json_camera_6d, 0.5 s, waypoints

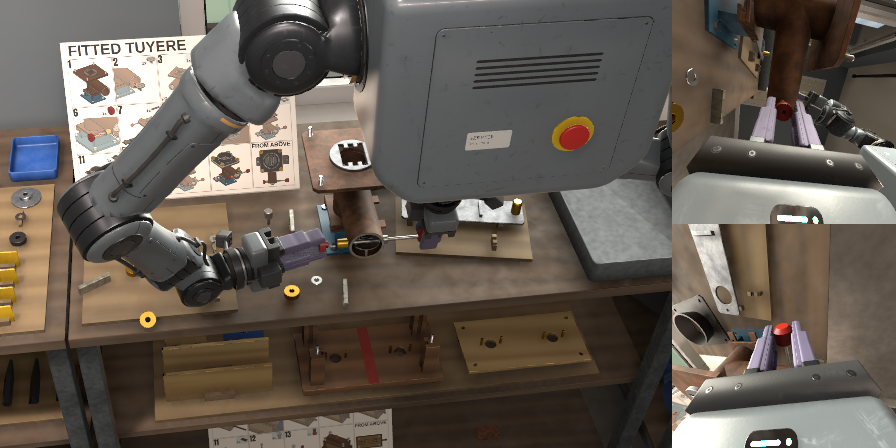R 154 18 1658, -8 49 87, 14 87 -47, 24. L -34 34 1637, 91 -27 32, 4 -72 -70, 25. Base. Camera 2075, 4 -72 -69
{"right": {"position": [0.154, 0.018, 1.658], "rotation": [0.986, -0.089, 0.137, 0.145, 0.870, -0.472], "gripper": 0.024}, "left": {"position": [-0.034, 0.034, 1.637], "rotation": [-0.415, -0.645, 0.642, 0.036, -0.717, -0.697], "gripper": 0.025}, "base": [0.000, 0.000, 0.000]}

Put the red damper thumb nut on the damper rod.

{"right": {"position": [0.151, 0.018, 1.657], "rotation": [0.985, -0.090, 0.146, 0.149, 0.873, -0.464], "gripper": 0.001}, "left": {"position": [-0.025, 0.033, 1.639], "rotation": [-0.414, -0.644, 0.643, 0.036, -0.718, -0.695], "gripper": 0.000}, "base": [0.000, 0.000, 0.000]}
